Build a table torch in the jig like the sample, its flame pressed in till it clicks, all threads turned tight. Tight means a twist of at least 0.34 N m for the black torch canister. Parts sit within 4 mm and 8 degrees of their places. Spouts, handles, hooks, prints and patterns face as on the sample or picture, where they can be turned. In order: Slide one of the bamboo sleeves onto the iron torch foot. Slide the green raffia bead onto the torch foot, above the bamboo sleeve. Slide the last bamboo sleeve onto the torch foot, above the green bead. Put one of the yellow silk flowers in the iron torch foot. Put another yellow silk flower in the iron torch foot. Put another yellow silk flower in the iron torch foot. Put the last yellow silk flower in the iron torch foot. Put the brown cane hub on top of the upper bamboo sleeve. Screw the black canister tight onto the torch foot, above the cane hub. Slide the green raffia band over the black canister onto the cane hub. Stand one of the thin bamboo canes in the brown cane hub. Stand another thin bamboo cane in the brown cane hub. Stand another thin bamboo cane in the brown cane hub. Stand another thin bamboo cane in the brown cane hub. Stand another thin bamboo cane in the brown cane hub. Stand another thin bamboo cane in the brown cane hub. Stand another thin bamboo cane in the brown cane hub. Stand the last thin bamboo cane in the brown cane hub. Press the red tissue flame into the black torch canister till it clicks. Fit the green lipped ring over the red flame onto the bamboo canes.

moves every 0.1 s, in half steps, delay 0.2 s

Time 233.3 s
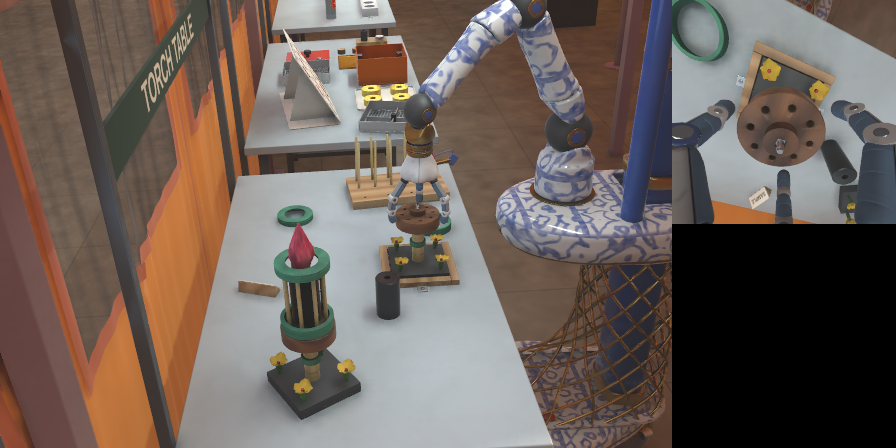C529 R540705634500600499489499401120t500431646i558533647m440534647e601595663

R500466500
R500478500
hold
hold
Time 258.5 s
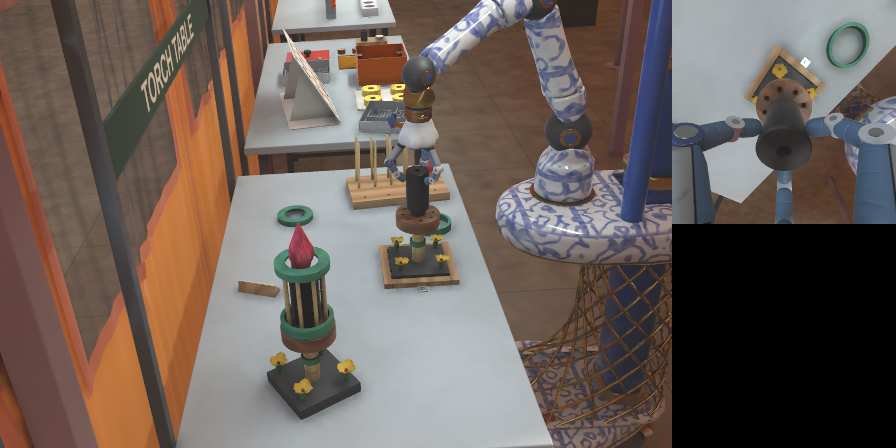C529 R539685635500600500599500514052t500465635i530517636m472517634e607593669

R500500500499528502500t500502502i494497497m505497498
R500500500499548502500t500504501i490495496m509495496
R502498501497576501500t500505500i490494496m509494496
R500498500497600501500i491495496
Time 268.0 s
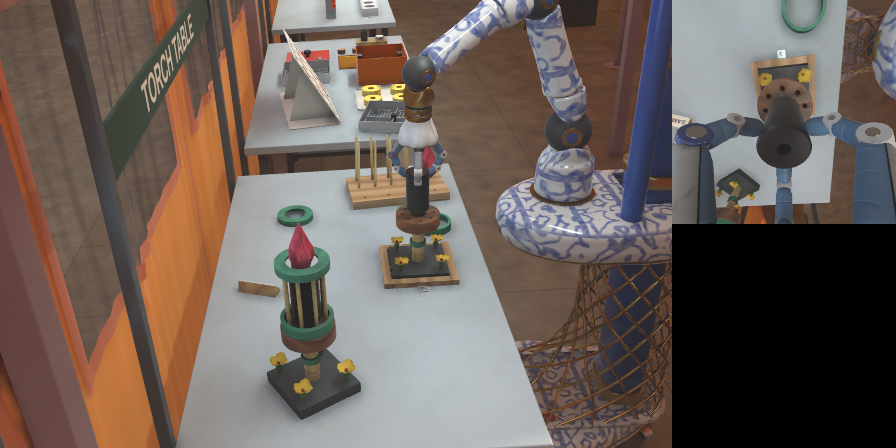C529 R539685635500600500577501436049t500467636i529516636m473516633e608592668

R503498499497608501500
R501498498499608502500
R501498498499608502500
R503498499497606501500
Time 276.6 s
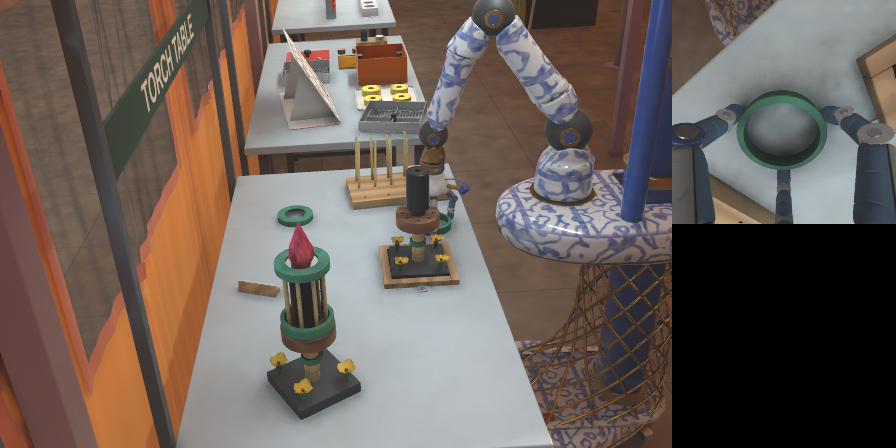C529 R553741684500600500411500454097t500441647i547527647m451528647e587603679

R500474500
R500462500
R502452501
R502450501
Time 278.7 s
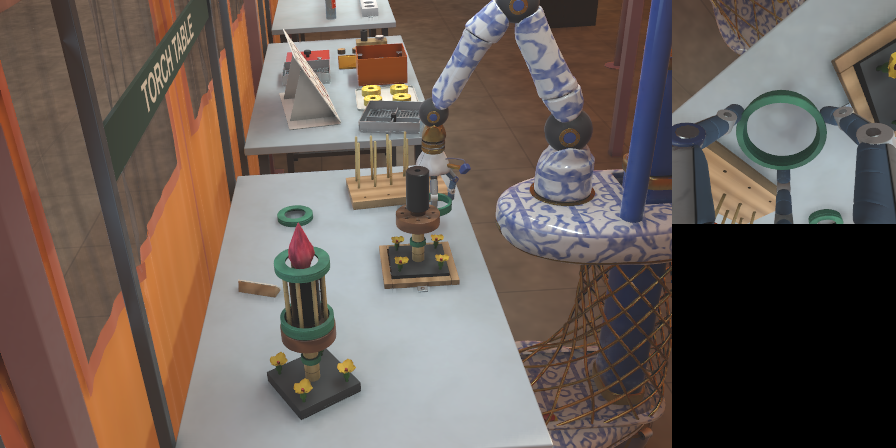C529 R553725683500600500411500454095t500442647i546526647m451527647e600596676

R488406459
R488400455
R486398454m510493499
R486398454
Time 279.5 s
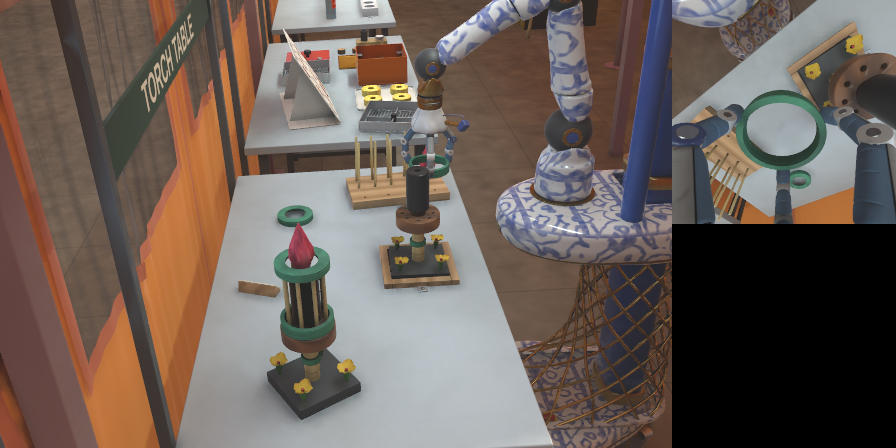C529 R549688667500600500411500454095t500442647i546526647m451527647e622589670

R483438444
R476460429
R474482413
R474502413
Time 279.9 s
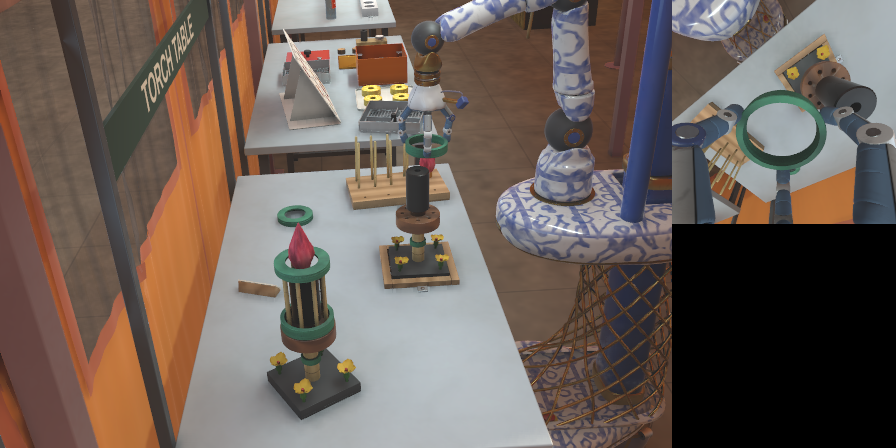C529 R546671656500600500411500454095t500442647i546526647m451527647e624589669

R477512427
R483514447
R488510469
R497506486
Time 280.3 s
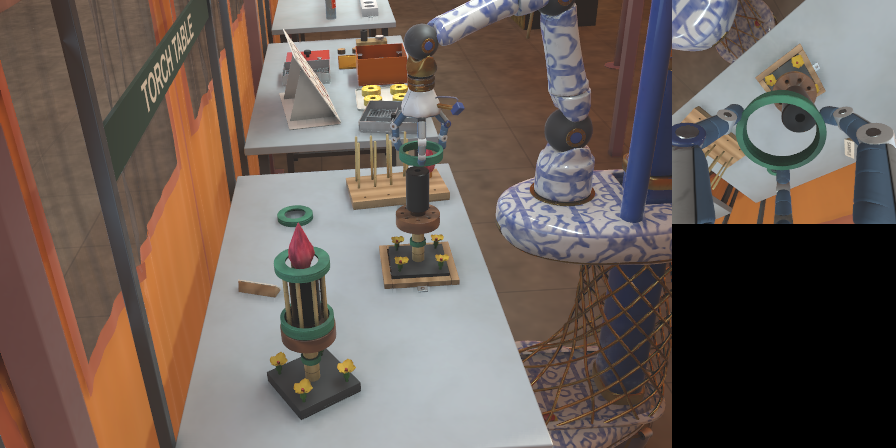C529 R541670639500600501411501454095t500442647i546526647m451527647e616590666

hold
hold
hold
R498506499
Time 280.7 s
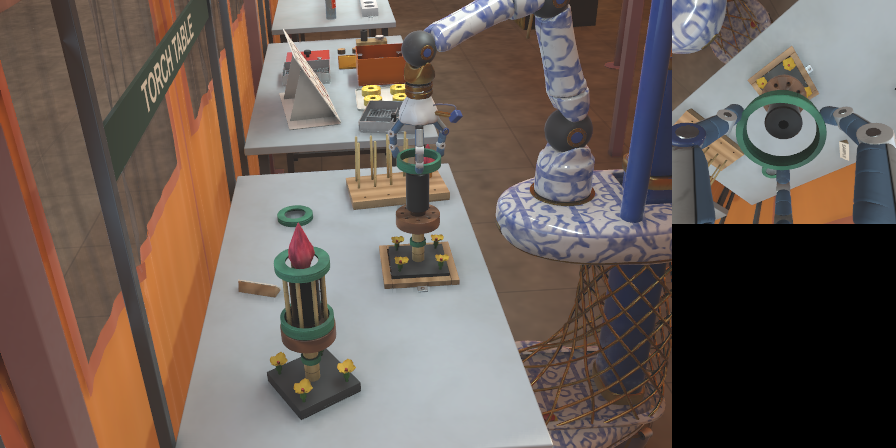C529 R539672635500600500411500454095t500442647i546526647m451527647e613591665

R497518498
R497536498
R498550499
R498562499
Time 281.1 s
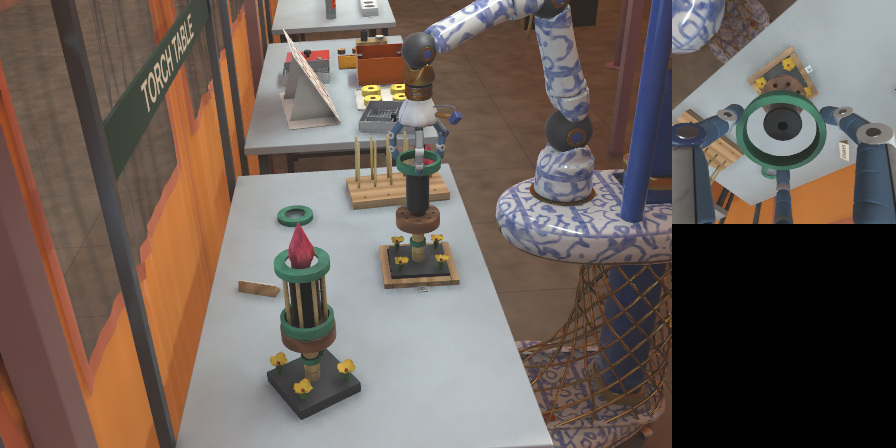C529 R539673634500600500411500454095t500442647i546526647m451527647e613591665

R500570500
R500572500
R500568500
R500556500
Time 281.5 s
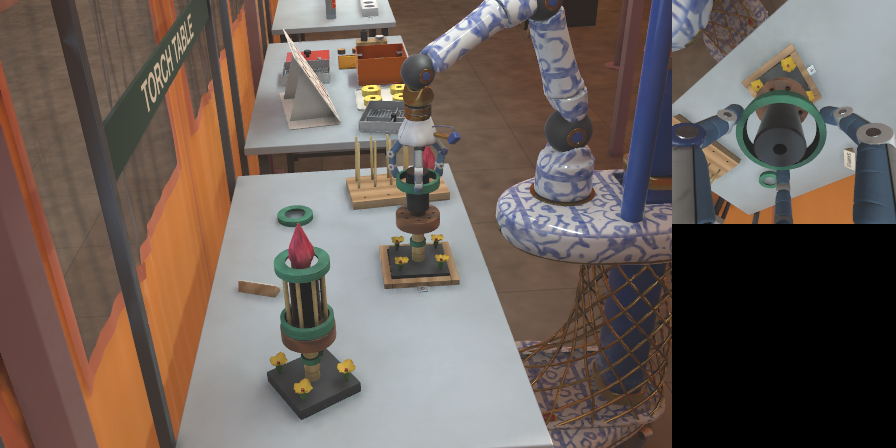C529 R539686634500600500411500454095t500442647i546526647m451527647e609592664

R500544500
R500530500
R500522500
R500518500
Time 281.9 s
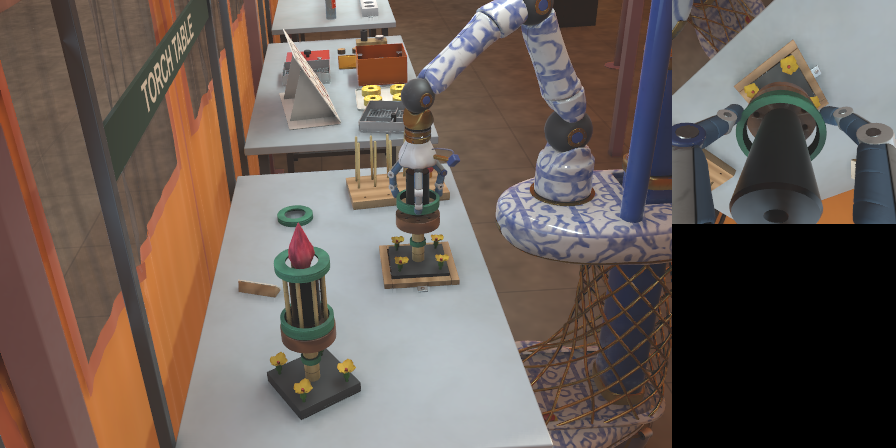C529 R539698634500600500411500455095t500442647i546526647m451527647e603594664

R500514500
R500508500
hold
hold
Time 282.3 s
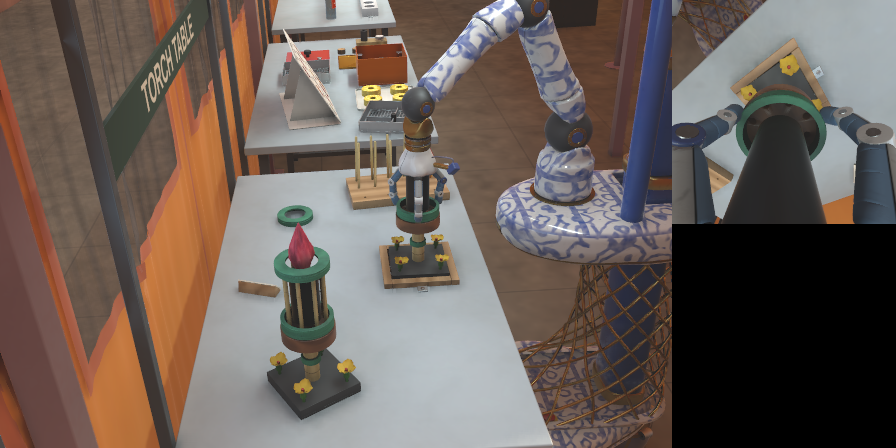C529 R539703634500600500411500455095t500442647i546526647m451527647e601595663

Rt500505500i495497500m505497500
R500500500t500499500i500500501m500500501
Ri501500500m499500500
R500498500t500498500i501501500m499501500
Rt500498500i502501500m499501500
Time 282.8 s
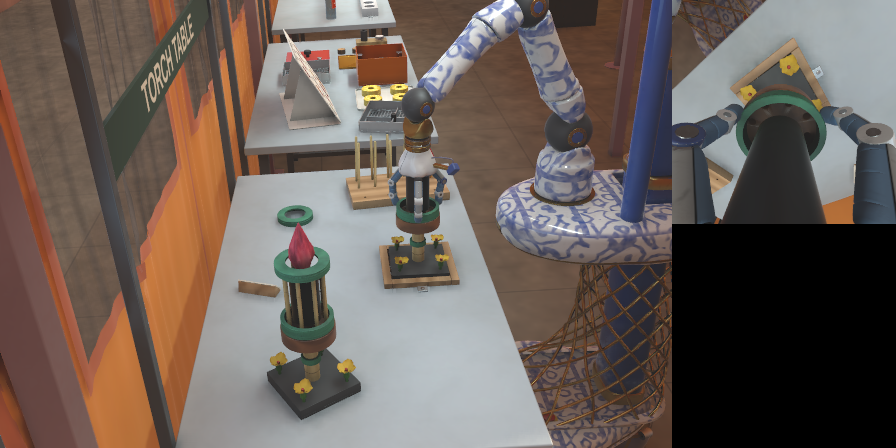C529 R539703634500600500411500455096t500441647i546527647m450527647e601595663

R500498500t500497500i502501500m498501500
R500496500t500493500i509505500m492505500
R500494500t500492500i511507500m488508500
R500488500m491506499
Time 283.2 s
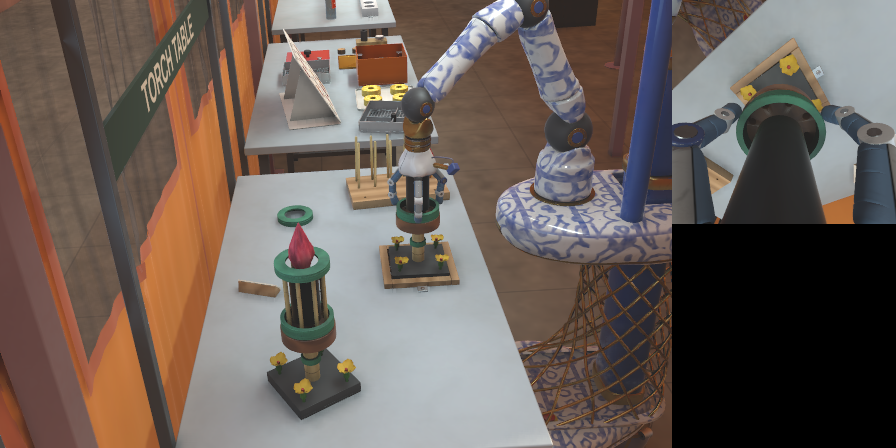C529 R539702634500600500411500455101t500439647i548528647m449528647e601595663

R502478501i505503499m498502499
R502458501t500500499
R502438501
R500420500
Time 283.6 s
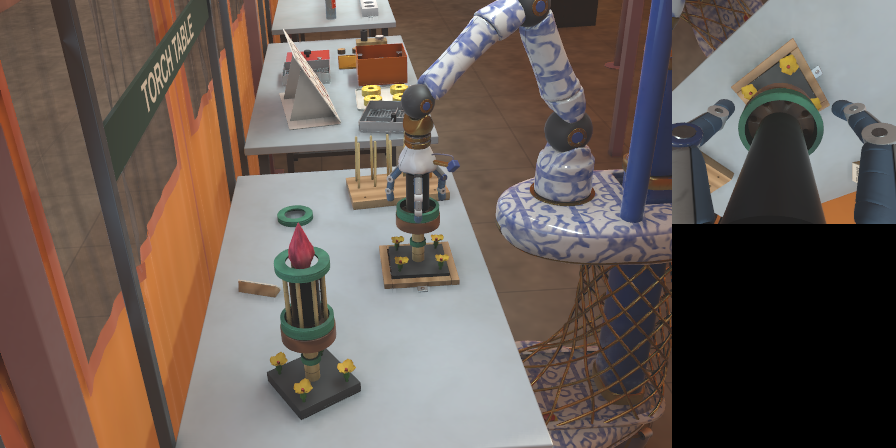C529 R539700634500600500411500455122t500431647i558534647m439535647e603595663

R500408500
R502412501
R502428501
R500450500
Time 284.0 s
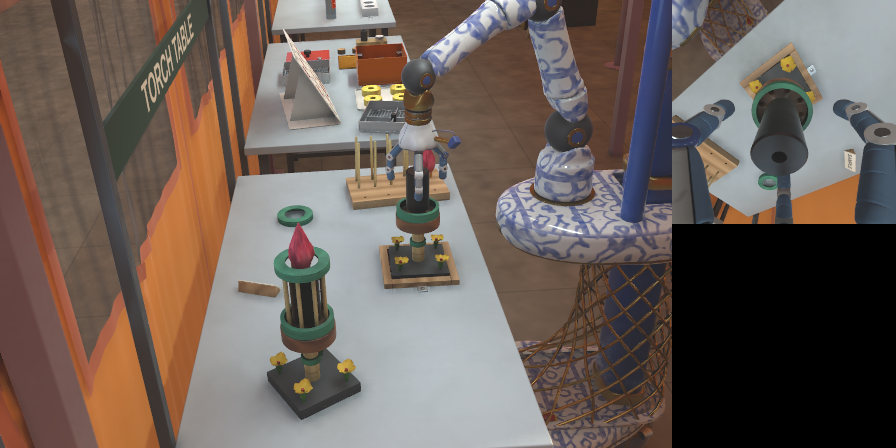C529 R539684634500600500411500454121t500431646i559534646m440534646e610592665

R500470500
R500486500
hold
hold
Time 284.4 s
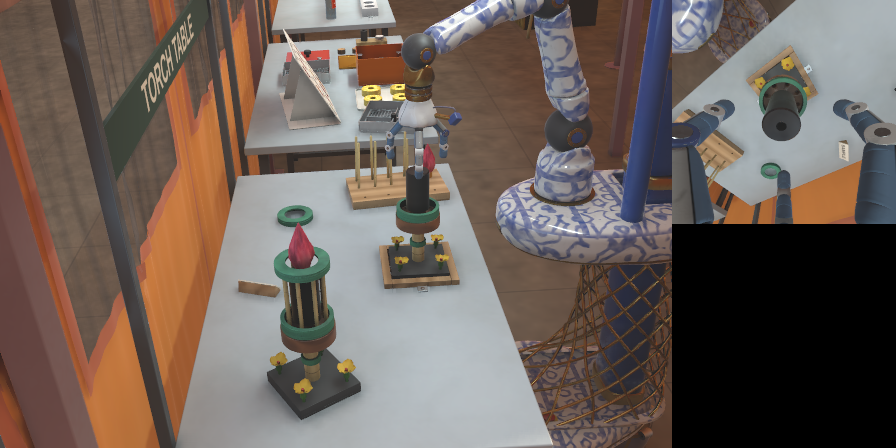C529 R539673634500600500411500454121t500431646i559534646m440534646e613591665

hold
R498498511t500503500i497498500m503498500
R498498522t500509500i492495500m508495500
R496498545500498500500t500512500i489494500m511494500
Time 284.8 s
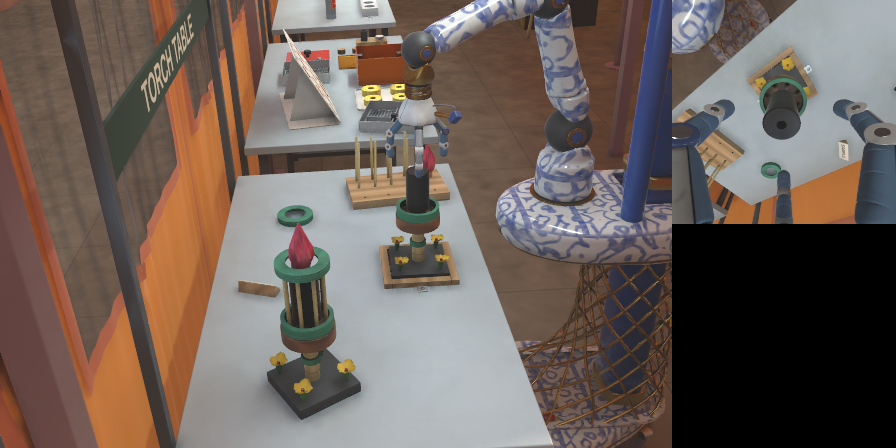C529 R539672634500600500411500454121t500432646i559534646m441534646e613591665

R496500563500496500500i489494500m511494500
R494500586500496500500t500506500i489494500m511494500
R493500599501496498500t500504500i489494500m511494500
R490506607501494498500t500505501i489494497m511494497
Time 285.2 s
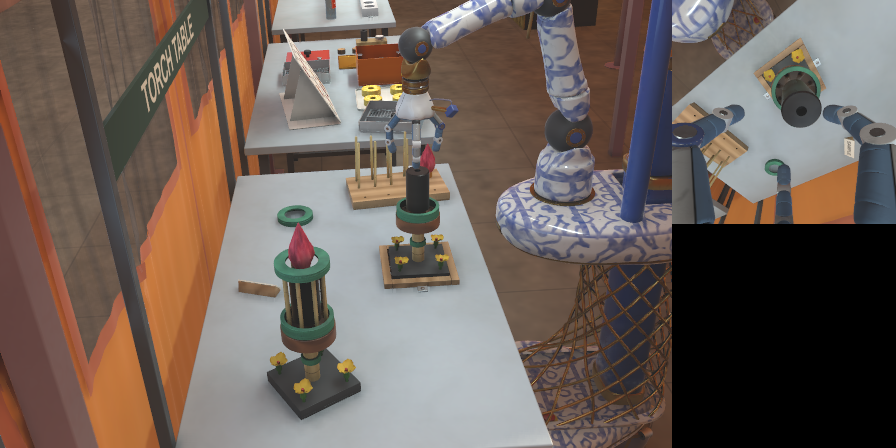C529 R538672645500600500412500453095t500443646i548528646m452528646e614591667

R490516607501494498500t500507501i490494493m510494493
R491526605502494501500t500508500i490494488m511494488
R492532603502494501500t500510497i495497494m505497494
R492532603t500512491i496498494m504498494
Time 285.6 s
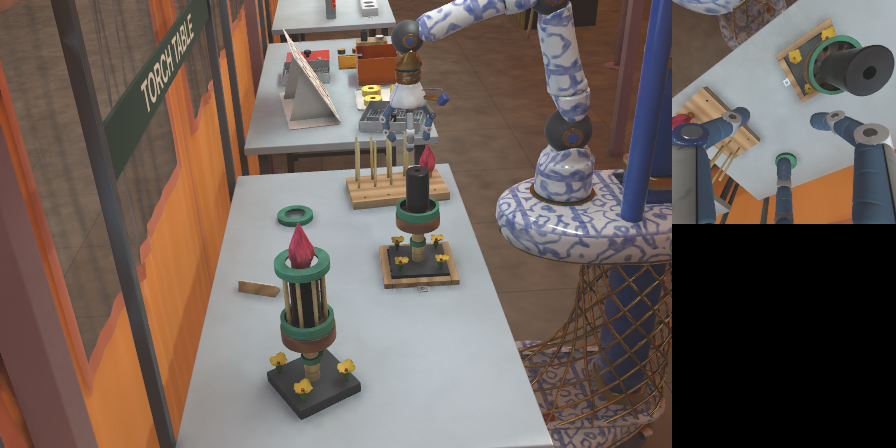C529 R536674667500600499414500449069t500450647i534520642m466520641e615591670

R492532603501496498500t500512489i497498496m503498496
R490534602501494498500t500510492i499499499m501499499
R490534602502494501500t500505500i496497497m504497497
R490532602502494501500t500499500i500500499m500500499
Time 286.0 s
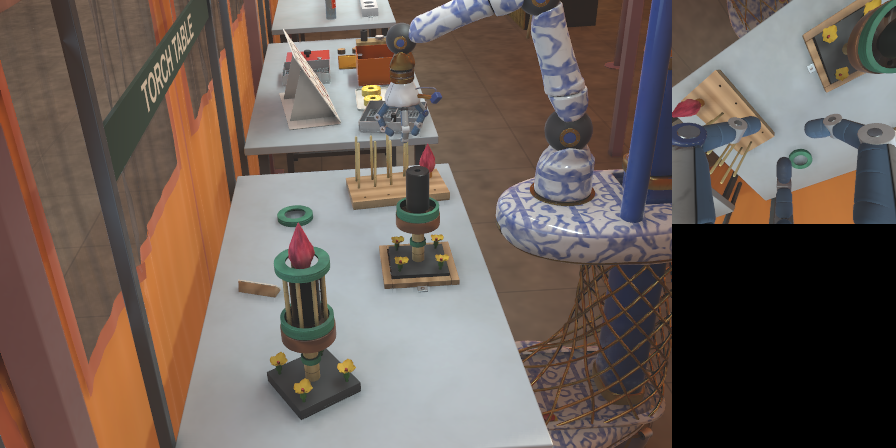C529 R534681688501600499416500446050t500465637i528516633m472516633e611592674

R492532603t500500496i500500499m500500499
R489534604502496501500t500500498i498499499m502499499
R490534602502494501500t500500498i501500500m499500500
R493532602502494501500t500501499
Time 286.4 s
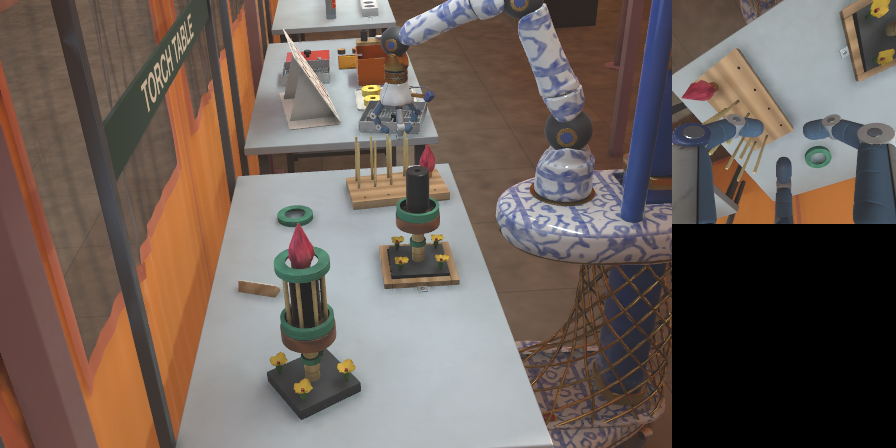C529 R532688710500600499418500443047t500467634i527515632m473515632e603595681

R493532599502496501500
R493530587502496501500t500501499
R494526570
R495520546502498501500
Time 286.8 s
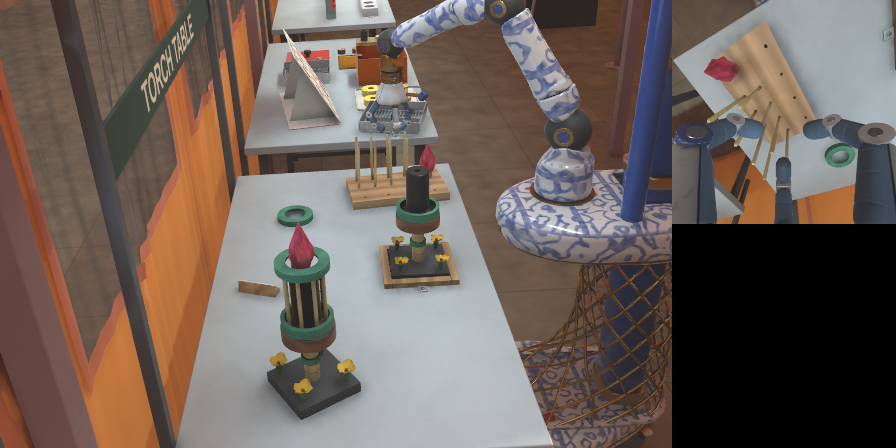C529 R530695731500600499420500440047t500468633i527515632m473515632e595601691

R498514527
R498508511
hold
R500498500
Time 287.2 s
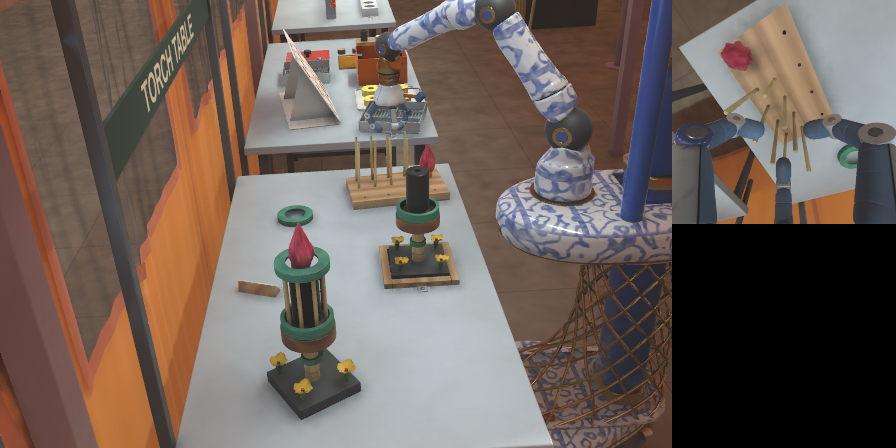C529 R529699740500600500421500439047t500468633i528515632m472515632e591605697

hold
hold
hold
R499510497t500504499i496498500m504498500
R498520496
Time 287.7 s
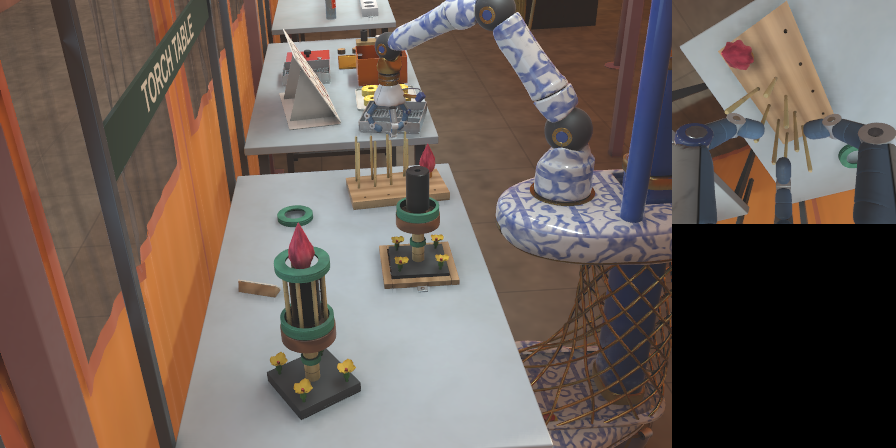C529 R529699740500600500421500439047t500468633i528515632m472515632e591605697

R498532496498498499500t500503500i496498500m504498500
R499540497t500505500i496498500m504498500
R501538498t500505500i496498500m504498500
R500526500i496498500m504498500
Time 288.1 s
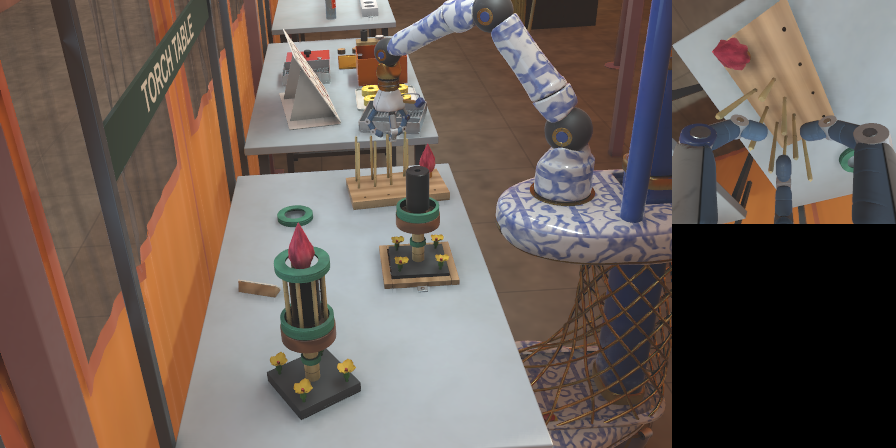C529 R528704740500600499422500438039t500472632i524513632m476513632e590606698

R500512500t500503500i496498500m504498500
Rt500503500i496498500m504498500
Ri496498500m504498500
Rt500503500i496498500m504498500
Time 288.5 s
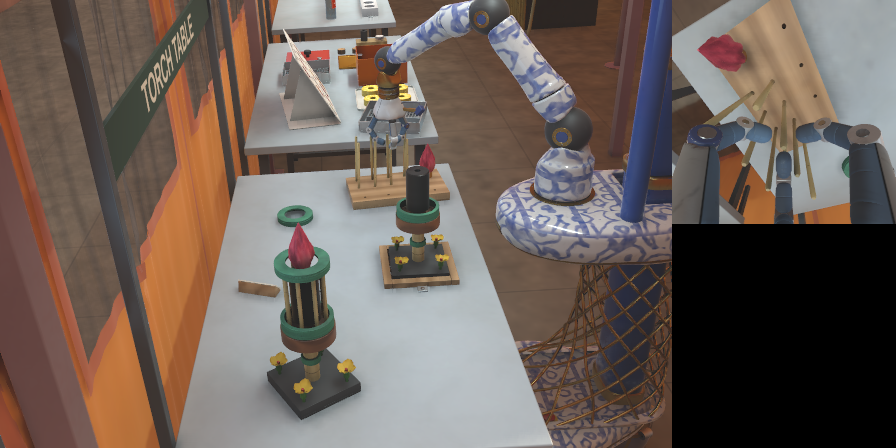C529 R528709740500600499422500438028t500477632i519511632m481511632e588608699

Rt500503500i496498500m504498500
Rt500504500i496498500m504498500
Rt500504500i496498500m504498500
Rt500504500i496497500m504498500
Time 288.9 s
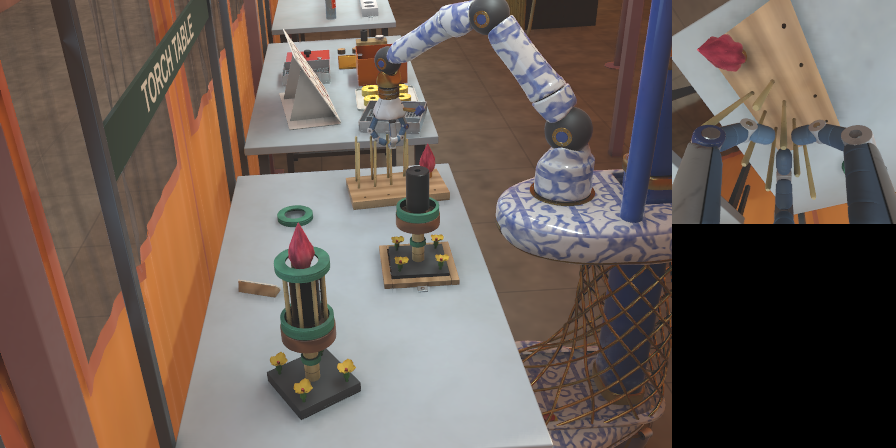C529 R528709740500600499422500438019t500481632i515509632m485508632e588608699

Rt500504500i496497500m504498500
Rt500504500i496497500m504497500
Rt500504500i496498500m504497500
R500498500t500504500i496498500m504497500
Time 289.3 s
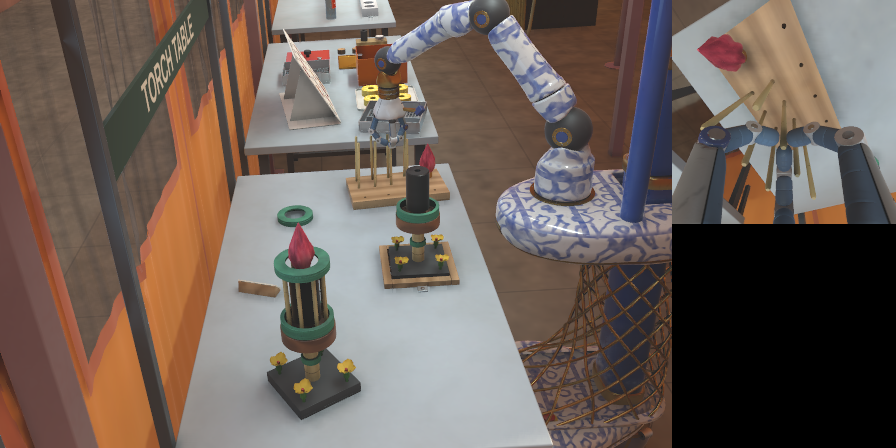C529 R528709740500600499422500438009t500486632i510506633m490506632e588608699

R501490498t500500499i499499499m501499499
R501480498t500502497i496498496m504498496
R501462498t500504496i493496494m506497494
R502446497t500505497m507497495
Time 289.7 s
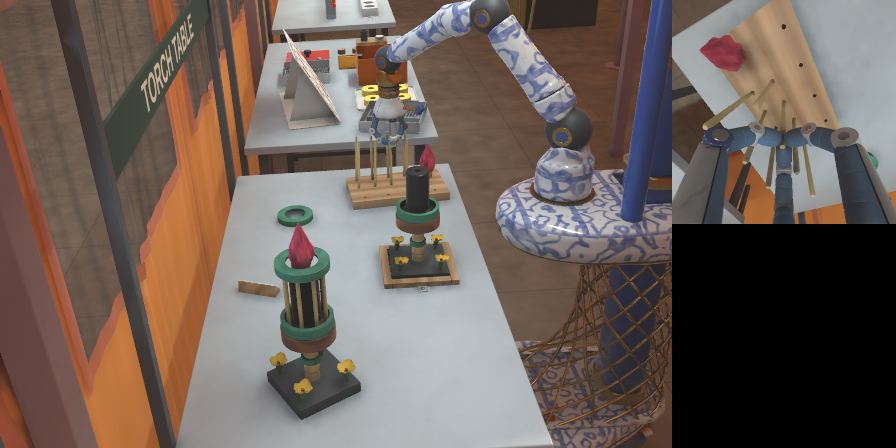C529 R528708740500600499422500438005t500488633i508504633m492505633e588608698

R506436475503498499500m506497496
R512434451501496498500
R519444424500494500500
R524456409500492500500
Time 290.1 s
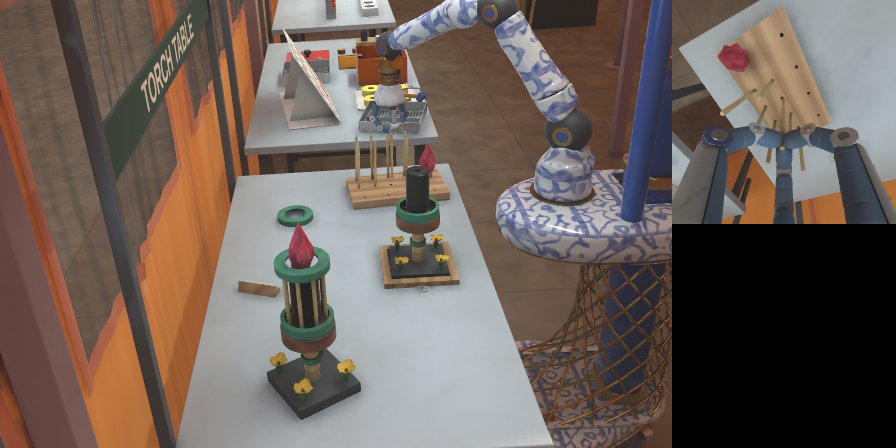C529 R529696736500600500422500437003t500489632i507504632m493504632e592604695

R525462400498492499500
R524464397498492499500
R524464397498492499500
R526462398498492499500
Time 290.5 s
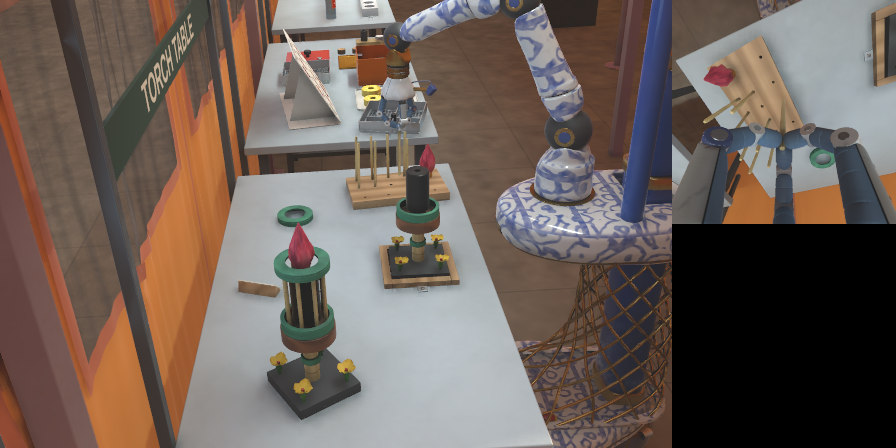C529 R534687717500600500426500433003t500489632i507504632m493504632e602596685

R526464398498492499500
R526464398498492499500
R526462398498490499500
R523462399498490499500
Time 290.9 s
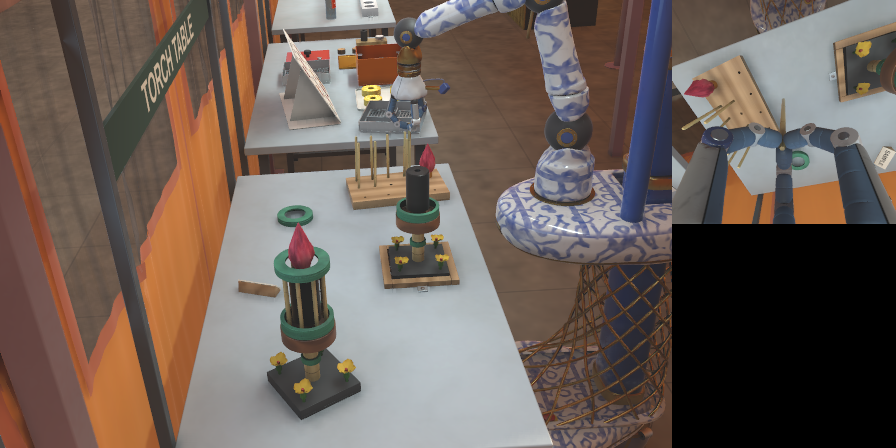C529 R540679696499600500430500429003t500489632i507504632m493504632e614591676

R524464397498492499500
R523464399498492499500
R525464400498492499500
R525462400498492499500
